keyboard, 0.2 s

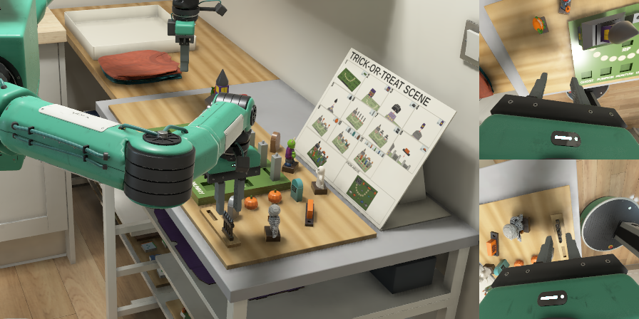R 18 820 1404, 0 100 0, -91 0 -41, 27. L -108 725 1970, 0 100 0, 3 0 -100, 48. Base. Camera 1709, 2 45 89, 100 -5 0

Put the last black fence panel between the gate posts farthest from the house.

R> f2
